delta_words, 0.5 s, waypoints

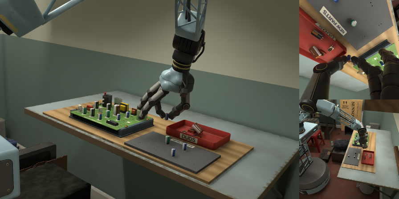R 90 318 1030, -13 96 25, -99 -10 -14, 8, tips 0 -16 176, 30 95 176, 0 15 178, -30 95 176. Base. Camera 1213, 2 26 97, 100 -8 0

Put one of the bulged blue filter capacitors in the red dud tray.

R right 87 down 12 near 24 ccw 1 tipleft 1 close 8t500508497m500486494r500500500 B500500500
